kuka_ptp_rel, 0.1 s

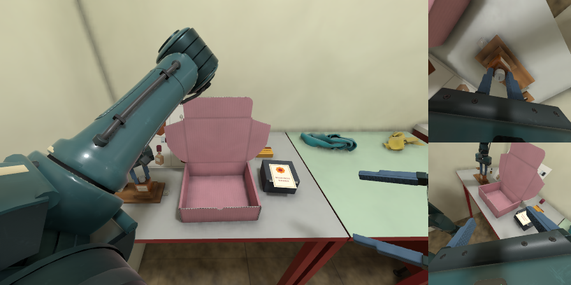R joints 31 28 -13 121 -90 85 -55, 404 -69 281, 9 89 -45, 92 10 39, 110. L joints 111 4 124 111 80 50 144, 303 500 89, 1 0 -100, -94 35 -1, 29. Torso joints 462. Base. Head 34 36. Camera 101 50 555, 66 46 -59, 57 -82 0

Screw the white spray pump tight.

R: PTP_REL {A1 0.05, A2 0.00, A3 0.01, A4 -0.04, A5 0.03, A6 0.02, A7 0.01}
L: PTP_REL {A1 -0.03, A2 -0.18, A3 -0.04, A4 -0.02, A5 -0.09, A6 -0.04, A7 5.90}
L: GRIP(13.6)
